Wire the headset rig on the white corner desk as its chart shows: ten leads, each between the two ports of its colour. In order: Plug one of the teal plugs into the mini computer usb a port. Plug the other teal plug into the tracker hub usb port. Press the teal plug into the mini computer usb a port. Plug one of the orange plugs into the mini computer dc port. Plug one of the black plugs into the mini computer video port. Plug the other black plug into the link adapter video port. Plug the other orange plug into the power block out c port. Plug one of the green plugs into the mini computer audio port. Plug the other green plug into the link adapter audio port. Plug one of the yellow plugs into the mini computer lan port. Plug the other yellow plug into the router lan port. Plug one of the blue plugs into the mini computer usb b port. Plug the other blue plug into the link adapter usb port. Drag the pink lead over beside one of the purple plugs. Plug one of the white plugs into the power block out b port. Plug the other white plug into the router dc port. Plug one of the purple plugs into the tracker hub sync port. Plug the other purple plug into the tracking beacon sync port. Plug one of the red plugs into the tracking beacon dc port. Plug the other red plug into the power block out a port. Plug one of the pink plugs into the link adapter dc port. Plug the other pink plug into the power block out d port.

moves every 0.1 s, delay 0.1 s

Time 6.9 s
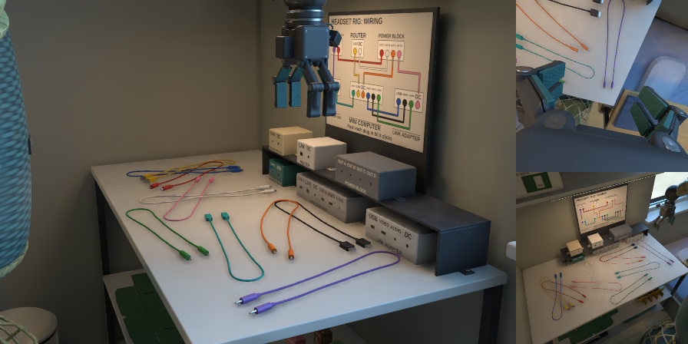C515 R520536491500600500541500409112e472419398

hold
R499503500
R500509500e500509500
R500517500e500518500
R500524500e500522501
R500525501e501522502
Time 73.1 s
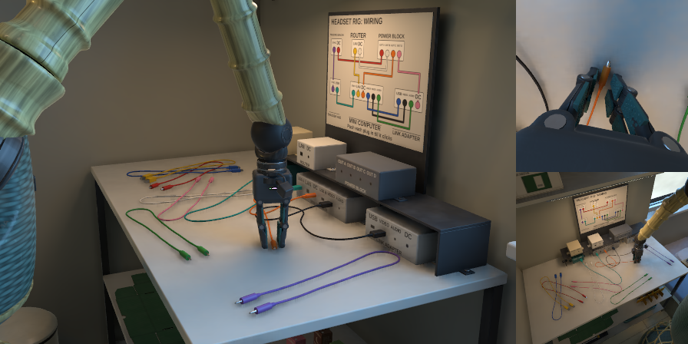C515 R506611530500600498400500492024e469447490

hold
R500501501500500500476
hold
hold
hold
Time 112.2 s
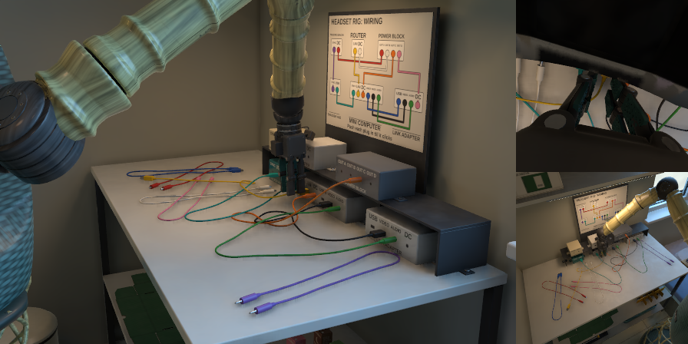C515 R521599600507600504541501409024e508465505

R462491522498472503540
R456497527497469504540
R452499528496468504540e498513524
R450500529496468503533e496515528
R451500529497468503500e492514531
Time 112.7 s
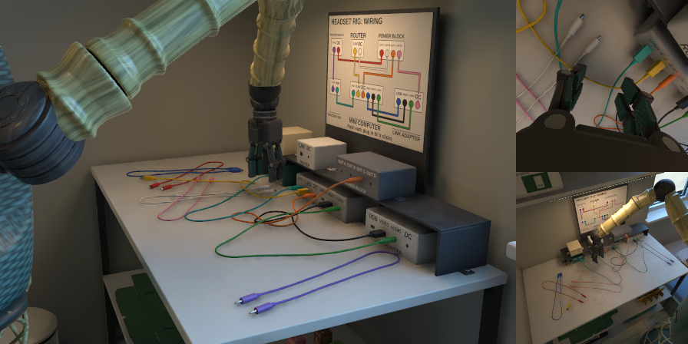C515 R499596612500600500582500443071e507471515

R451500530496468502500e488513534
R450500529496468502500e485513536
R450500529496468501500e481513537
R451500529496468501500e478513537
R451500529496468500500e475512538
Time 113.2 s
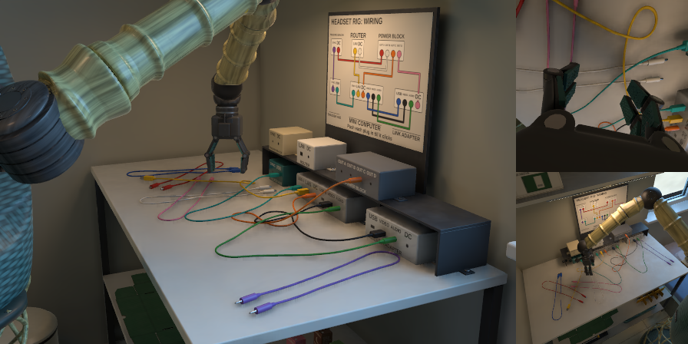C515 R472596627500600491600500500081e498477534

R451500529496469499500e472512538
R451500529496469499500e469511537
R451501529497468499500e467512536
R452500529497468498500e465511535
R452500529497468497500e462511533
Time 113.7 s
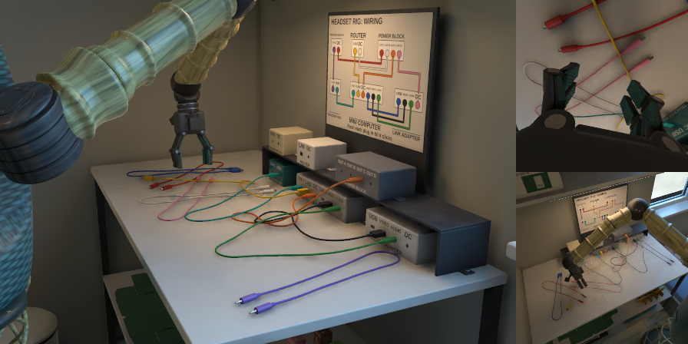C515 R446596642509599486582500557081e480484554

R452500529497469497500e461511531
R453500528498470497500e461511528
R456500527499471497500e463509524
R464500522499476497500e469508519
R473500516500482497500e477505513
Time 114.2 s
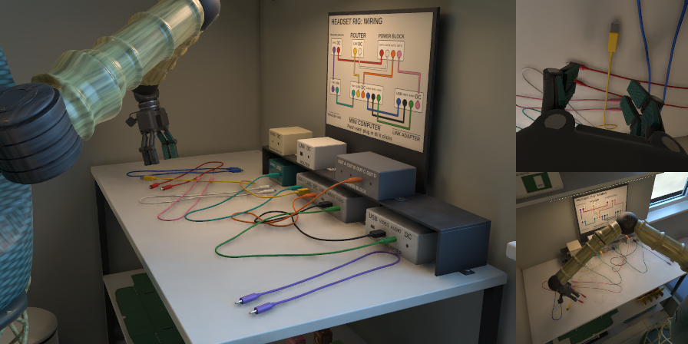C515 R421596657522597490539501592081e460490569

R483500510501489498500
R493499504501495500500
R499499501
hold
hold
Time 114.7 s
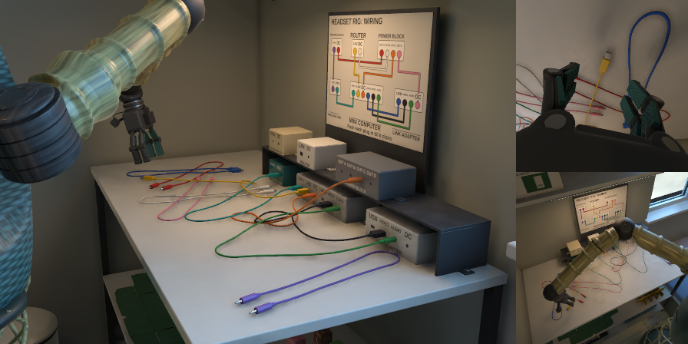C515 R415596661525597493526500597081e456490570

hold
R503502498502501507460
R506505497504501514460
R510508496505501518460
R508512496505502517460
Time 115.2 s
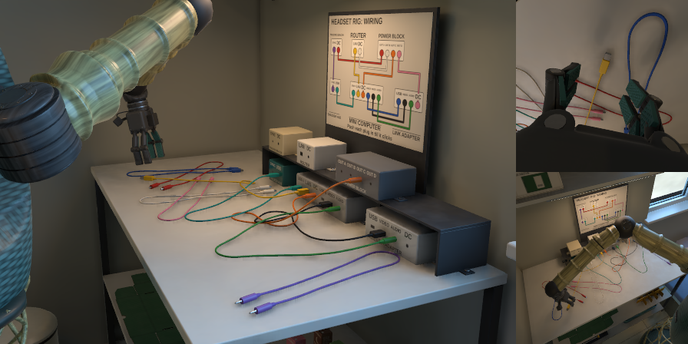C515 R417597660512599497527500596057e468493566

R504519498503501511483e529520491
R501523499e513519500
R500524499500500501500
R501519500
R501514499
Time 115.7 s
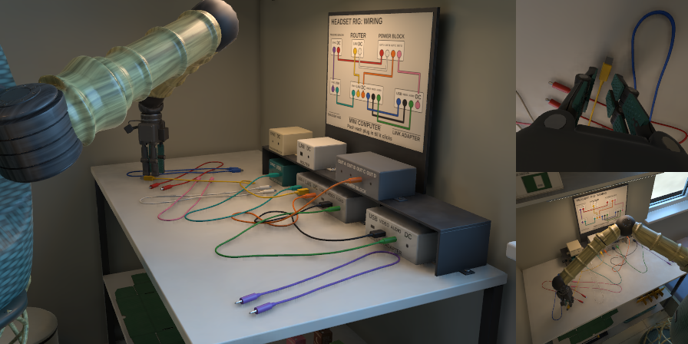C515 R418607659499600500528500596028e475501566

R501509499
R500504500
R499501500
hold
hold
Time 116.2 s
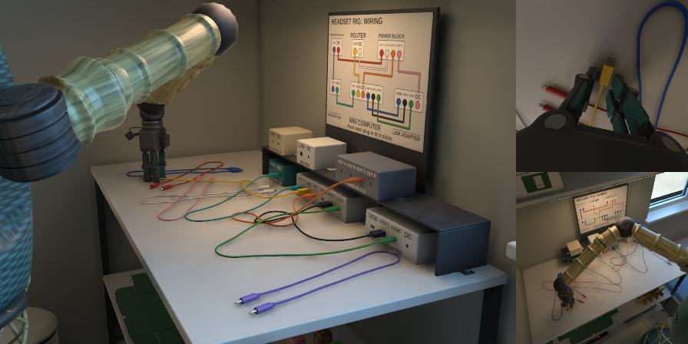C515 R419610659499600500528500596028e475501566

R499501500500500501490
R499501500500500501490
R499501500500500501474
R499501500500500500500
hold
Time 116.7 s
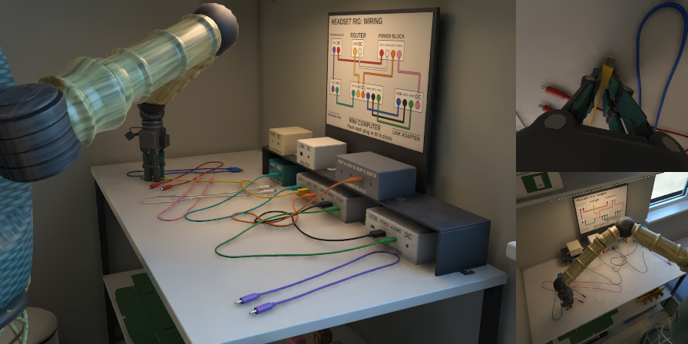C515 R419611659499600500528500596014e475502566

hold
R499494500
R499482500500501500500
R499468499500503500500e502484492
R499461496500506500500e503480490
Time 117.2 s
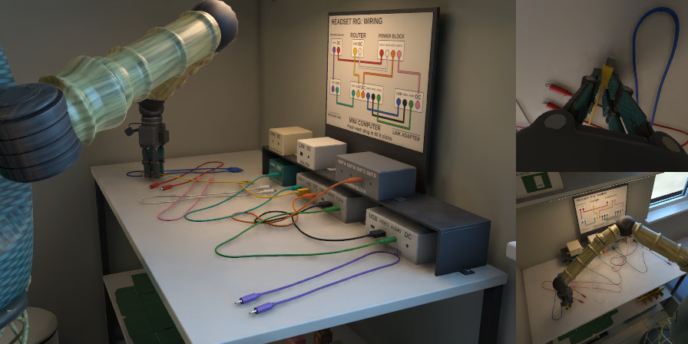C515 R418603659499600501530500595014e475498564

R498456494500511500500e500472488
R495450492499517500500e497466486
R494445490499522500500e495463484
R494444489500523500500e494463483
R496445487500524500500e495463480
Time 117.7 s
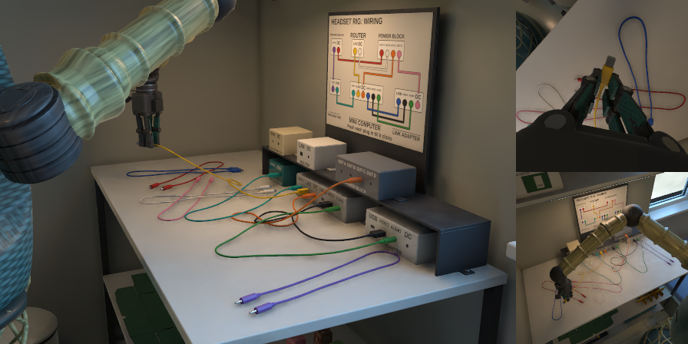C515 R416577655499600502558499581014e474479556

R497446483499525500500e495463478
R500450476499525500500e498462473
R505455468499526500500e503462467
R510462461499525500500
R514470455499524500500
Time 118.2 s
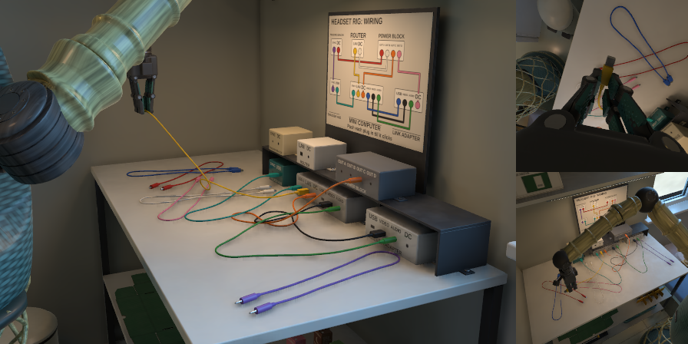C515 R418551640500600502589499546014e475459539

R516478451499522500500
R519485449499520500500e517476453
R521491448499519500500e519481453
R522495448499517501500
R522497447498516501500
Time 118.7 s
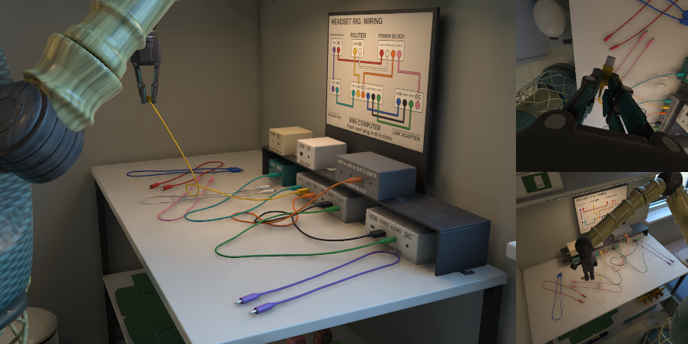C515 R428544613500600502599500511014e484445513

R522498447498516500500e516487452
R526501450499517499500e515490452
R531504453499519500500e515493452
R537508458499521500500e515497455
R542512466499523500500e514500461
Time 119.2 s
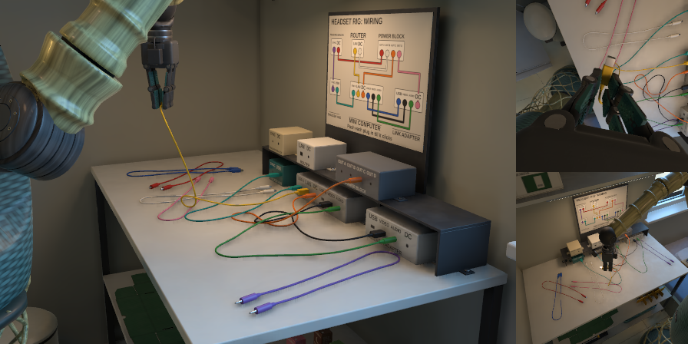C515 R444545587500600502597501477014e493441487

R547516478499524499500e512503472
R551520490499523499500
R551524501499522499500
R550525510499521499500e507508507
R549525517500520499500e507511514
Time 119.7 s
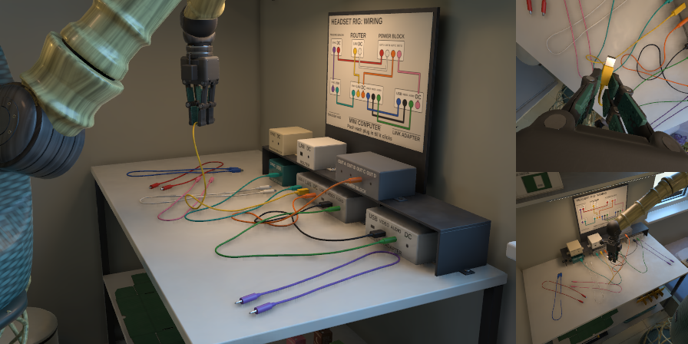C515 R470556584500600500579500439014e499444480

R548527521500518499500e506511520
R547526523501517499500e506512524
R545526525501517498500e505513526
R544526524501517498500e505514527
R543526523500516499500e505516526
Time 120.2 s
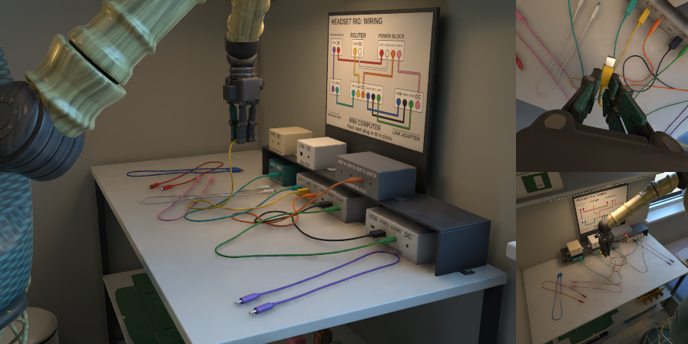C515 R494570596501600500555500417014e502451492

R540524520500514499500e506516524
R533523517501511499500
R526518513501506499500
R522513510
R516507507
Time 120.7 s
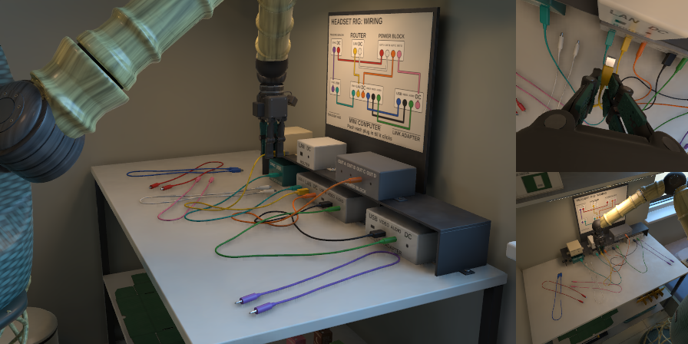C515 R511580605501600500541500409014e505459502

hold
R501500500
hold
hold
hold
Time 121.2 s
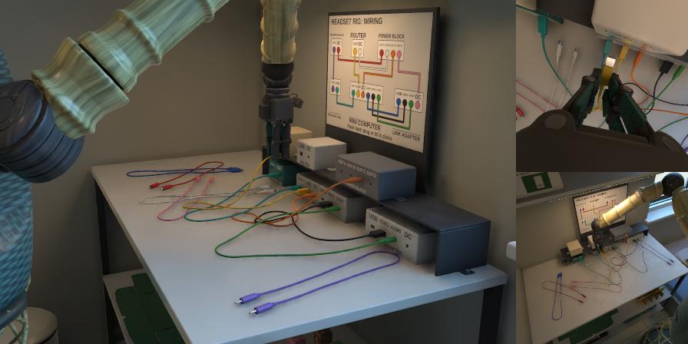C515 R513581605501600500541500409014e506460503

R505500504500501501500
R510500508500502501500
R511500508
R509501506
R508500504
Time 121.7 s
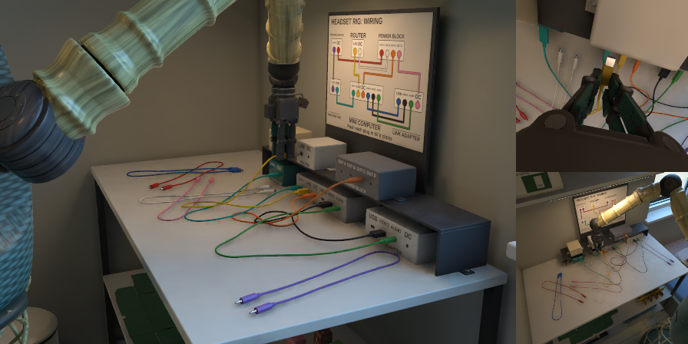C515 R517581608500600500539500408014e507463505

R507499503e504506500
R506499503
R508500504
R508500504
R508500504
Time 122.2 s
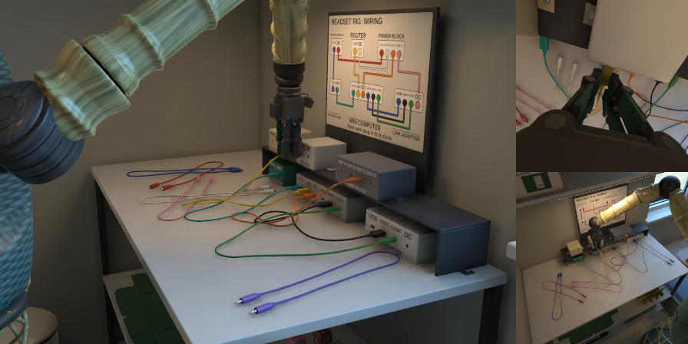C515 R520581609500600500539500408014e508465505

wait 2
R504500502
hold
R503500502
R501500501
R499500500
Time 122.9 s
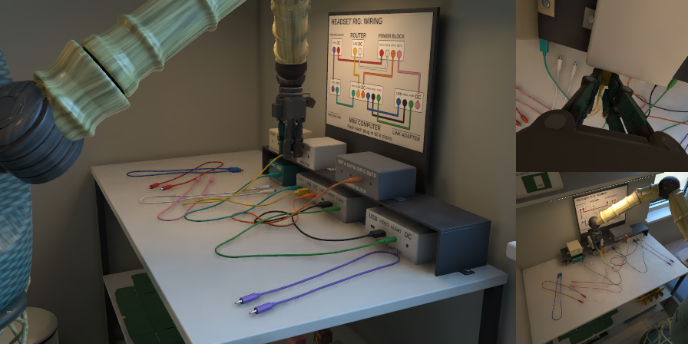C515 R521581610500600500539500408014e508465506

R498500500
hold
hold
R498500500500500500510
hold
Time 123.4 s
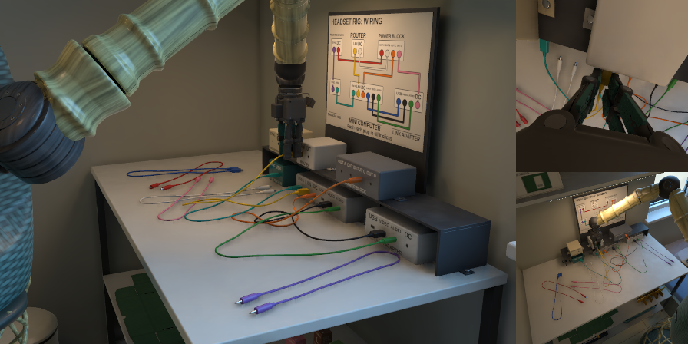C515 R521581610501600500539500408015e508464505

hold
hold
R497494500
R492485500500500501500
R483483507499500501540
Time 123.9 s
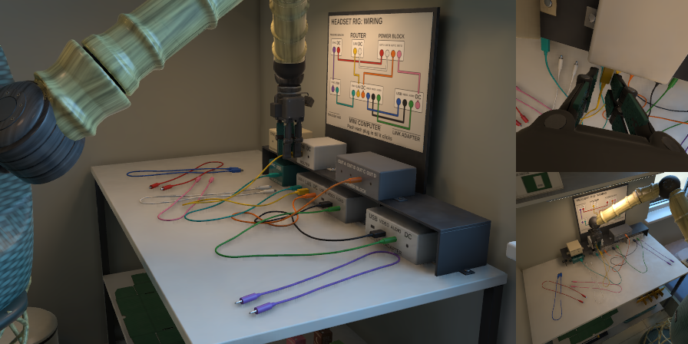C515 R519578610500600500539500408024e507463505

R473492518499500502540e491498516
R465501528499500503540e490504526
R462505531499500503540e488506530
R460505532499500503540e485507533
R458505533499500503540e484508534
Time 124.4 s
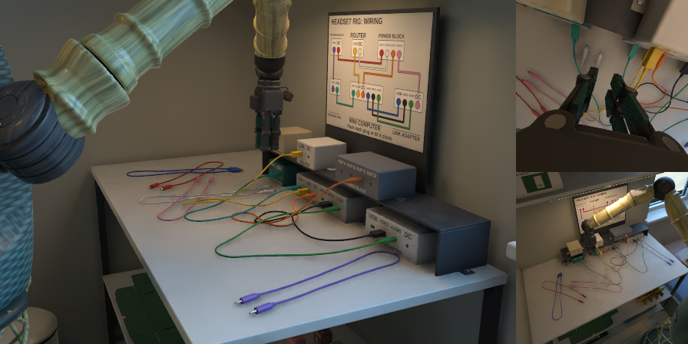C515 R501578623495600498539500408040e500464518

R458505534499499503540e484510534
R458505534499499504500
R459505534499500504500
R458505534499500504500e481513533
R458505533499500503500e482515531
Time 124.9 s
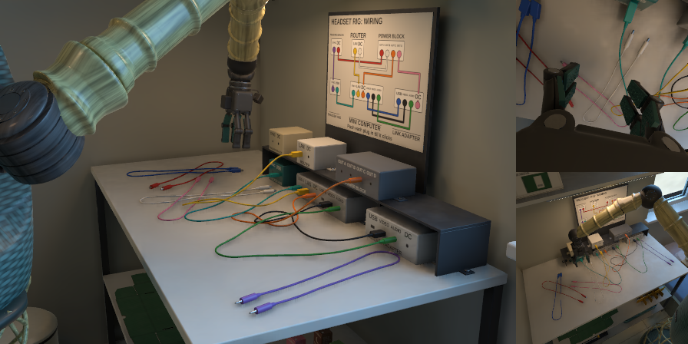C515 R478580641489599495540500408080e490470537

R459505533499500503500
R459505533499500504500
R458505533499500504500
R458505533500500503500e479519529
R459505533500500503500
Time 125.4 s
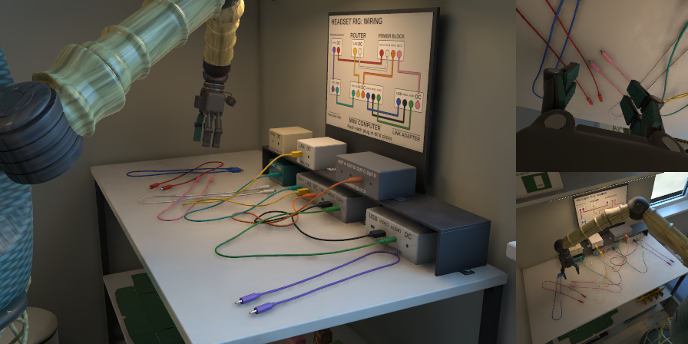C515 R455583659483598492540499408080e477479554

R459507533499499504500
R459509533499499504500
R462513530500500503500
R467517525500500502500
R477520518500500502500e485526518
